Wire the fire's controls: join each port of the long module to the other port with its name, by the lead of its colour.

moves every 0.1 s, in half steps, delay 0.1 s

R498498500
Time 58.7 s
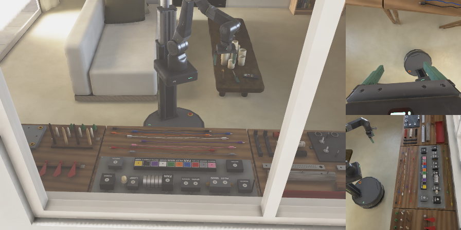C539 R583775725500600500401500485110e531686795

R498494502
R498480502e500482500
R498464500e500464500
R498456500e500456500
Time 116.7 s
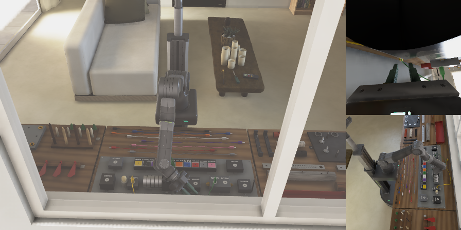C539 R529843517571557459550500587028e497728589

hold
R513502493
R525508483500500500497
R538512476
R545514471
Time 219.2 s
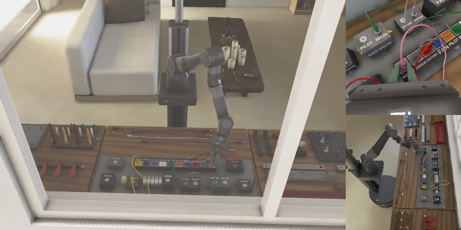C539 R556843575470582451415500552019e554722653

R513440524502502498500
R513424528506504497500
R510424522511510494500
R507432515518516488500
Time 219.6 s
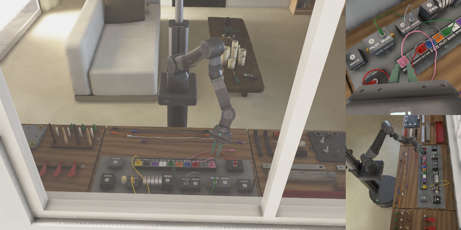C539 R559829580471584454416500554019e554713661

R502442510523518483500
R500446508525520481500
R502450510525522479500
R505452513525522479500
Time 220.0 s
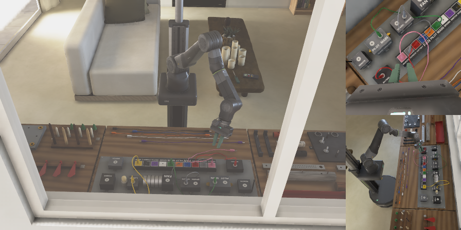C539 R560817581477593473424500565019e550706666

R506456523522522477500
R510464533522522475500
R514476540520520476500
R515488546520520476500
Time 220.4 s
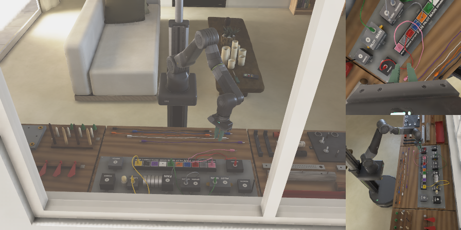C539 R562808587491599492436501577019e546702667

R515496548519522474500
R513502548518522474500
R513508548515520473500
R515512548515520473500
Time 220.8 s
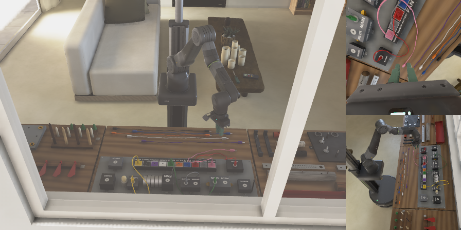C539 R566809597510599506449500586019e542699669

R515518546515522473500
R514524542513522471500
R511528539512520469500
R511532537510520470500
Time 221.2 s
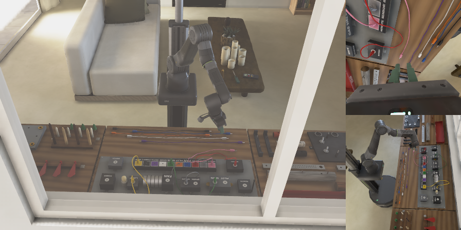C539 R569813606533594512464500593019e538697669

R508538531509522470500
R507542527509522470500
R506544523506520468500
R506546519506520468500
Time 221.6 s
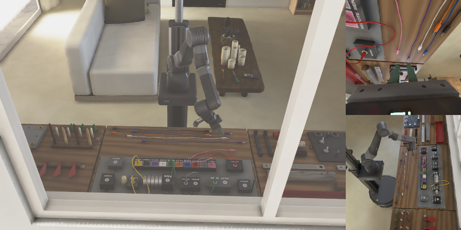C539 R572822613555583511480500598019e533699665

R503548516504520469500
R502548512502520469500
R500550508502520469500
R499552506501518473500
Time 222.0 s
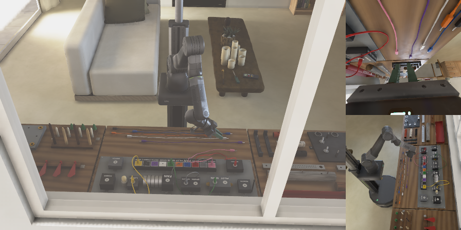C539 R573833615574567504495500600019e528707655

R501544504501512482500
R501532506500506490500
R499516504499504496500
R498504502500502498500
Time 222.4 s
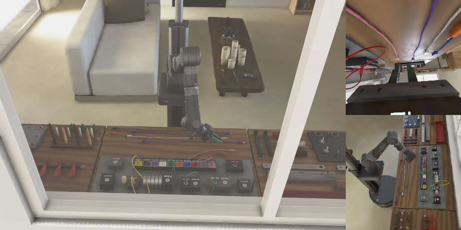C539 R573842616582558498503500600019e524717646

R500498502
hold
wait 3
R500500502
hold
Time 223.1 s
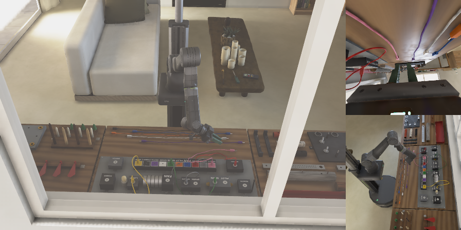C539 R573842616582557497504500600019e524718646

hold
hold
R516504497
R533508490500502500500
R546514483500504500500
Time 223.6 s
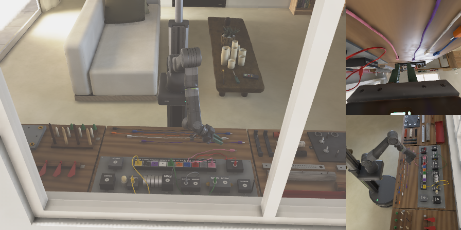C539 R575843615582557497504500600019e525719645

R553516478500506500500
R555520479
R550520482498504500500
R530526488
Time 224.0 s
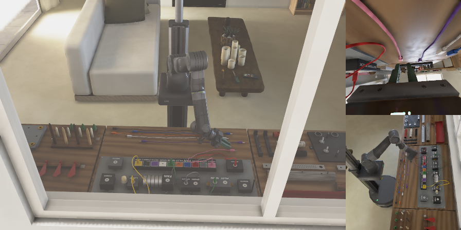C539 R587847611582557495507500600019e533723644

R513528495500502500500
R502522500
R500512502
hold
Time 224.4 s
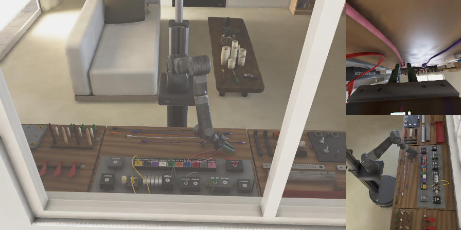C539 R590853609581558494508500600019e536729642

R498500502
R498500502500500500481
hold
hold
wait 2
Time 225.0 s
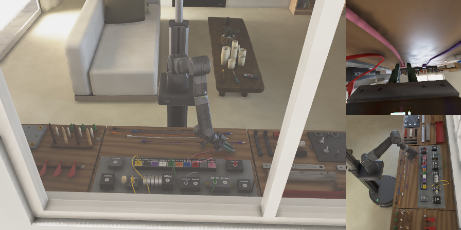C539 R590853609582557493508500600015e536729642

hold
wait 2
R498486502500498502500
R498468500501496504500
R500448498500488510500
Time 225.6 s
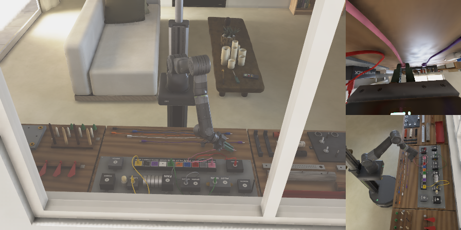C539 R590851609581558494507500600011e536728642

R499436496499482518500
R501434494499476525500
R500436490499474527500
R501440485497474527500
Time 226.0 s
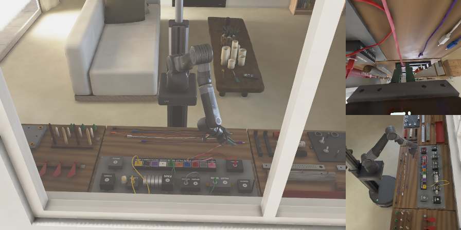C539 R590838608572569506492500600011e539717650

R501442482495472525500
R500442480495472525500
R501444475495472525500
R500448469490472524500
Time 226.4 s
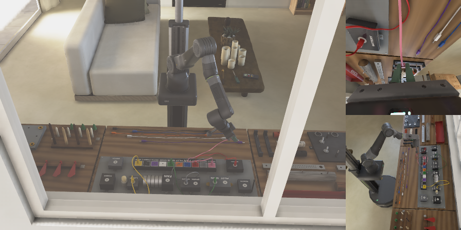C539 R590825603554582516472500596011e543710658

R502452465490474524500
R503456461488474525500
R502462457488472523500
R501466453486472523500
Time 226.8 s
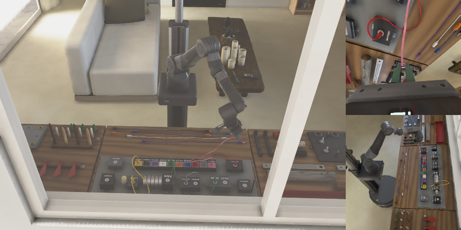C539 R591815595534592519452500588011e548710660

R502470449486474523500
R502474447484474521500
R502480445483472519500
R502484445481472518500
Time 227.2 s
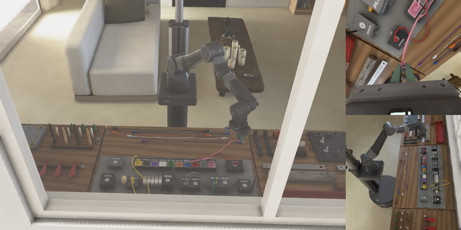C539 R592809583515598513435500576011e554716657

R501488443481472518500
R503490442479474518500
R503496442479474516500
R501498443478472514500
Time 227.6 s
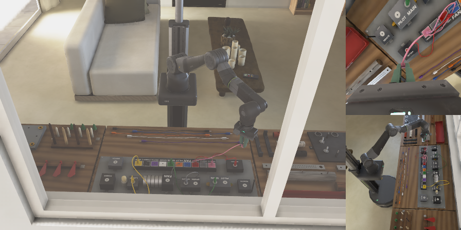C539 R593807570500600500421500561011e559726654

R501502441476472515500
R503506442476474513500
R504512444476472511500
R502518447474472511500
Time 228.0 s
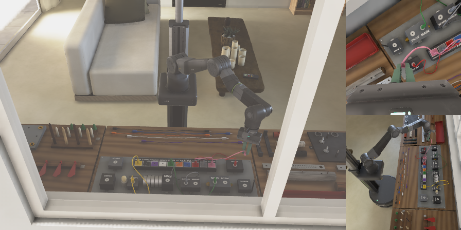C539 R594809556491598482410500543011e563734651

R500524449473474509500
R501532453473472507500
R500540459472472505500
R500546465474474505500
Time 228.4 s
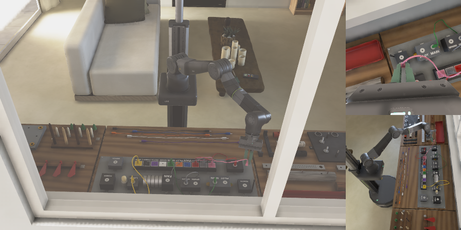C539 R595815545491592461403500523011e565739650

R499552474474474503500
R499562482478478502500
R498564488484484501500
R499556492490490500500
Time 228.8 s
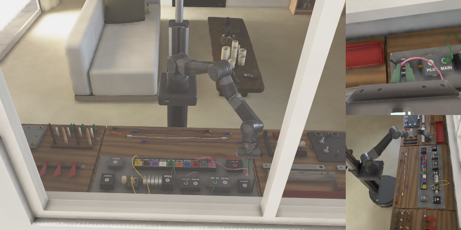C539 R595828539497584445400499505011e564740649

R500540498
R498520500
hold
hold
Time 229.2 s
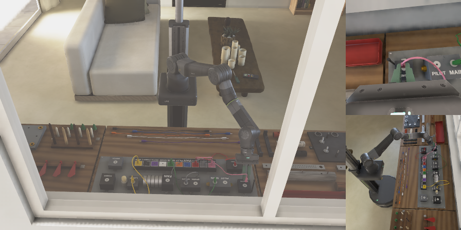C539 R595836538499582443400500502011e565745647

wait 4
R496496503
hold
hold
R498498502
R498500502
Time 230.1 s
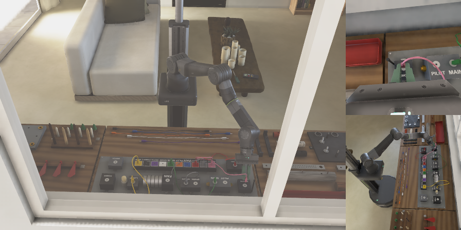C539 R595835538498582443400500502011e565745647

R499512504
R499522504
R500524502
R500520500
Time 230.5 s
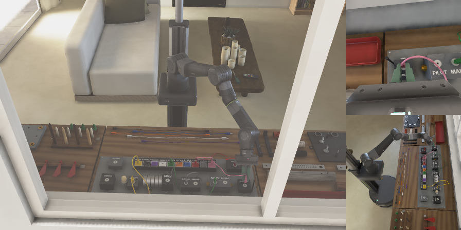C539 R595838539498582443400500503011e565747647

R498516502
R496514503
R496516503
hold
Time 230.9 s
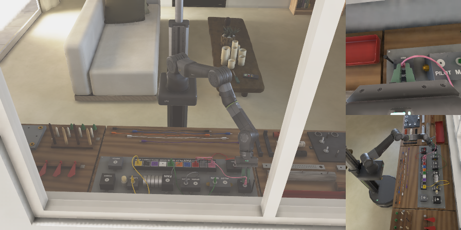C539 R595841538499581442400500502011e565749646

hold
hold
R498518500
R498528498504500499500
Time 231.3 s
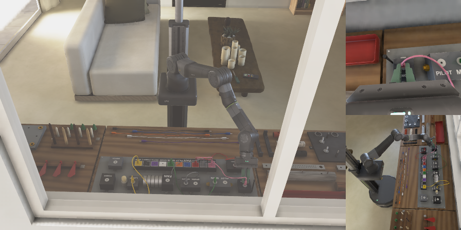C539 R595842538498582442400500502011e565749646

R497538496
R499544494506500499500
R499546494
hold
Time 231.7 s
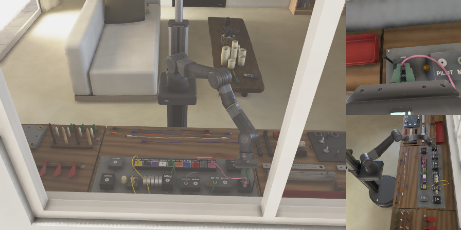C539 R595843538498582443400500503011e566752646

hold
R498516500502500500500
R499498504500500500500
R499494504
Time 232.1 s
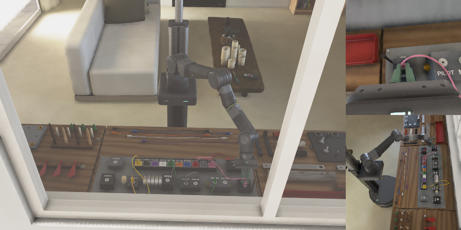C539 R595844538498582443400500503011e566752646

hold
hold
R498494502498500500510
R499494504498500500508
hold
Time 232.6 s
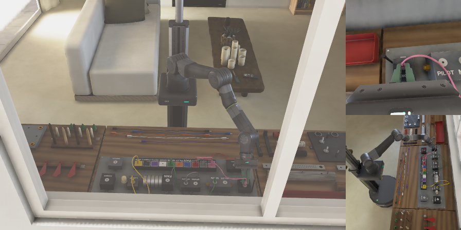C539 R595844538498582443400500503011e566750646

hold
hold
hold
hold
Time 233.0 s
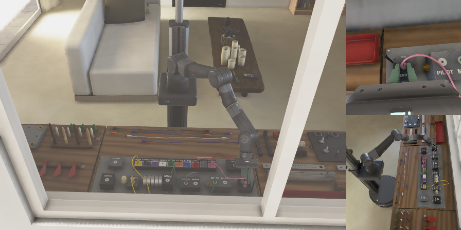C539 R596843539498582442400500503019e566750646

hold
hold
R498484509
R499466518
R499440529502500500500
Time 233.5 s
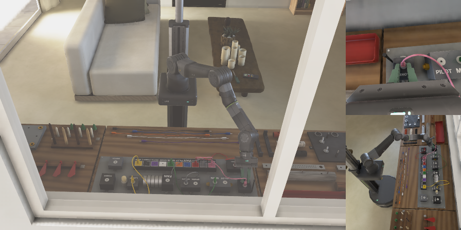C539 R595841540498582442400500503019e566748647

R498424533506504499500
R499420527510512498500
R497426519516518499500
R499432515522522498500
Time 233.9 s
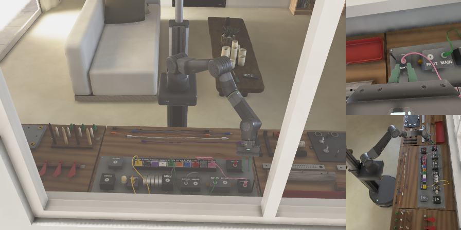C539 R596825545496585447400500508019e565736651

R497436517526524495500
R497444527525526493500
R495452538525526493500
R493464548525526493500
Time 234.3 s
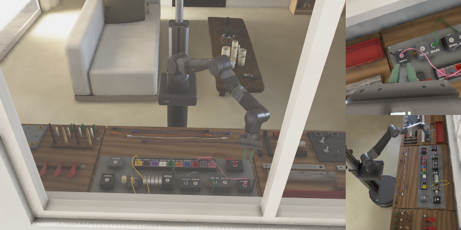C539 R595813550491593465404501527019e565734652

R490474557525526491500
R490484563524526489500
R490490565524526489500
R492494565522526488500
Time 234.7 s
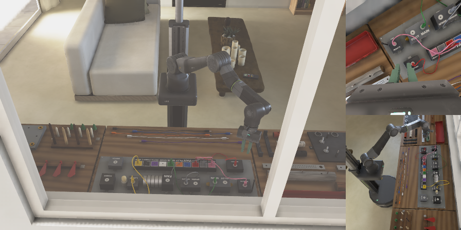C539 R594808562493599485411500545019e563730654

R492496565522526486500
R490500565522526486500
R492502563521526484500
R492502565521526482500
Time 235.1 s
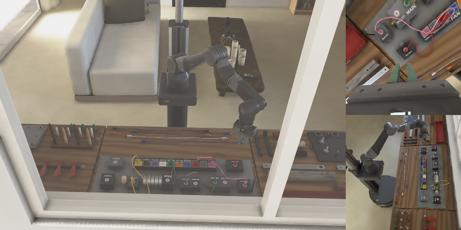C539 R592808576502600502422500562019e559721657

R492504565519526482500
R492506565519526482500
R492506565517526481500
R492508563516526479500
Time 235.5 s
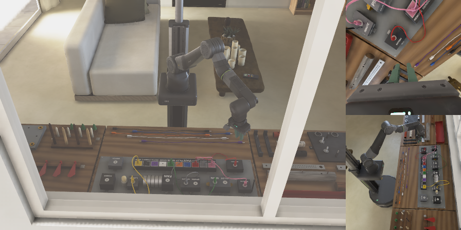C539 R591810590517597514436500577019e553713660

R490510563514526479500
R491514561514526479500
R494516562514526477500
R491522559512526475500
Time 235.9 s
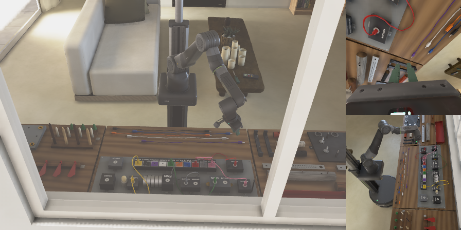C539 R589813603536591519453500588019e547705665

R490524557510526476500
R492528556510526476500
R494534552508524476500
R493540548505524475500
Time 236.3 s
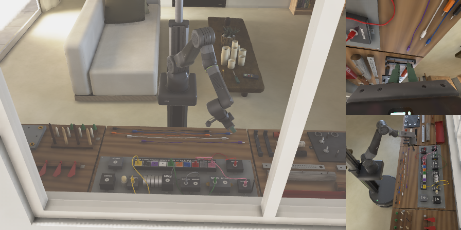C539 R588819616556581517471500596019e541701666

R492544542505526475500
R495548538505526475500
R496554531503526475500
R496558523501524475500
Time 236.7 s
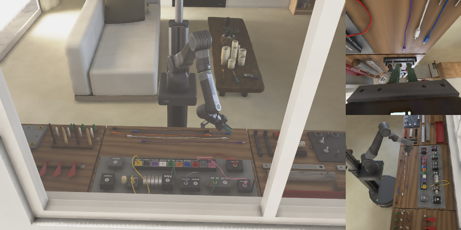C539 R587830624573568507491500600019e537703662

R497558515500520478500
R498546511499514486500
R497532507500508492500
R499516504
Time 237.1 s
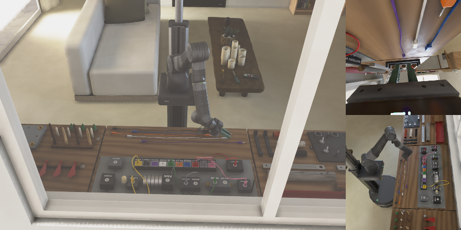C539 R586841627581558496504500600019e534714651

hold
hold
hold
R515502501
R533508502
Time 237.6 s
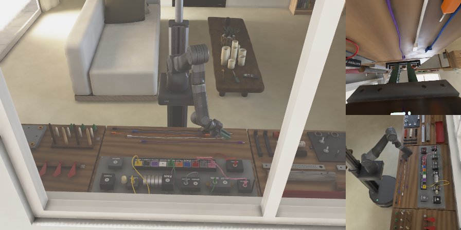C539 R587843627582557496505500600019e534716649

R549514501
R557518499
R559520501500498500500
R553520500
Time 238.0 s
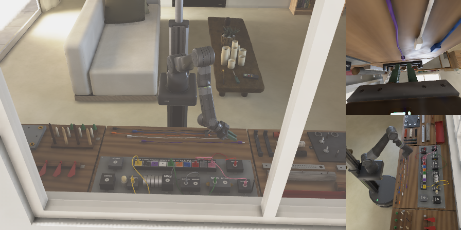C539 R598846627582558496505500600019e541720649

R533524500
R512528500
R500522502
R498510502
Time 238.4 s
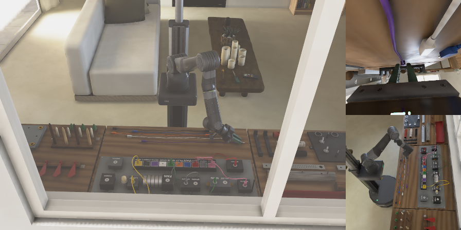C539 R604852627582558497504499600019e547725648

R498502502
hold
R498500502500500500481
hold
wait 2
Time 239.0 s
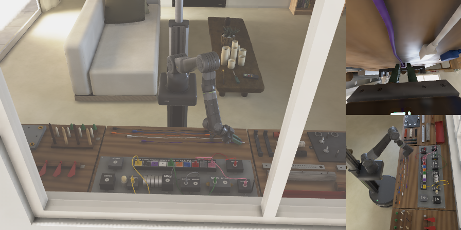C539 R604853627582557497504500600019e548727647

hold
hold
hold
hold
R496484503500498502500
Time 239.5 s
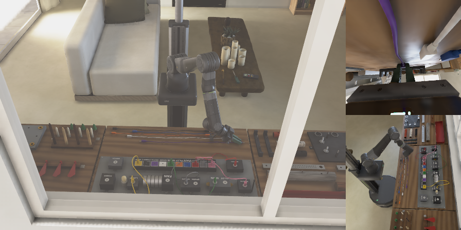C539 R604853627582557497504500600011e548727647

R494464501499496504500
R485438499500490508500
R473418495501482514500
R458410492499478518500
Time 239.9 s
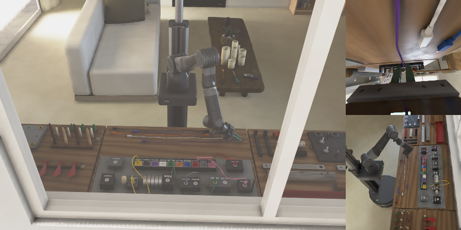C539 R603846626580560500500500600011e546720651

R443414488498474521500
R430424483496472523500
R419432479495472525500
R408442479495472525500
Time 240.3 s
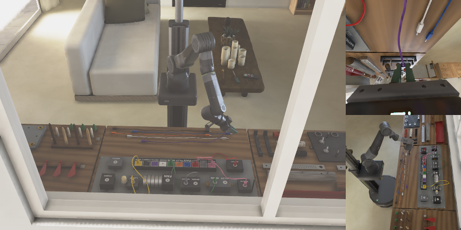C539 R591828623569571513482500598011e540704662

R402450478492472524500
R400458476492472522500
R397464475492472522500
R396470475490470522500
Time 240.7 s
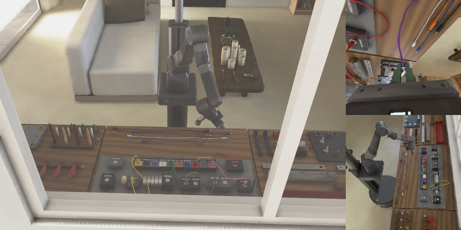C539 R571816618552583521461501592011e533697667

R394474475488470523500
R392478476486470523500
R392482476486470521500
R393486473485472519500
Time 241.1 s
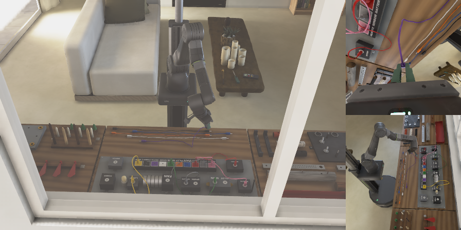C539 R548811612532592522442500582011e527694669

R391488474483472519500
R391490474483470517500
R391492474483470517500
R391494474481472516500
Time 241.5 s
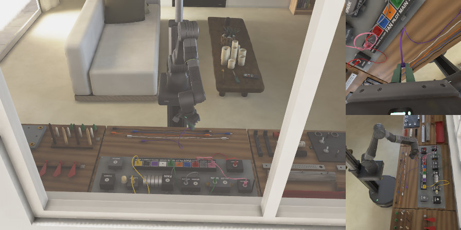C539 R525808606515598516426501567011e520693669

R392496476481472516500
R392496476478472514500
R391498474478470512500
R391500474478470512500
